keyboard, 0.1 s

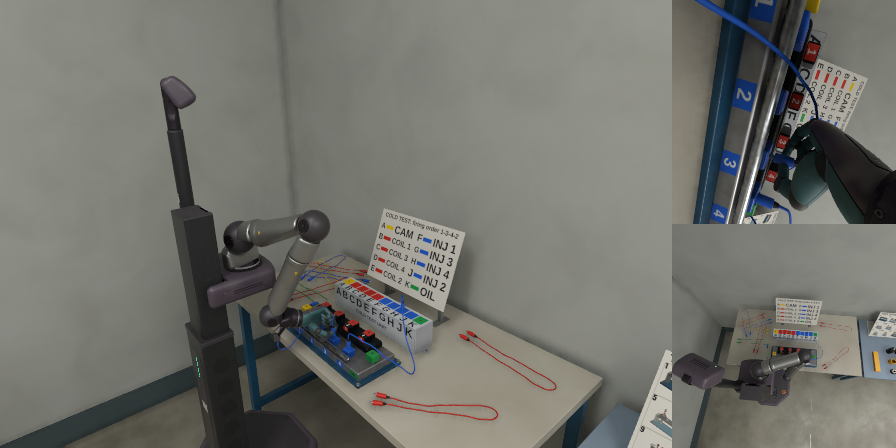R -33 816 1232, 84 42 -34, 39 -3 92, 2, tips 17 34 106, 18 57 108, 6 45 63, -10 43 56, -22 42 51. Base. Camera 903, -1 32 95, 100 4 0

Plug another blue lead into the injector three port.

> f3 s1 i1 x2 thumb 0 2 -2 index 0 -2 -1
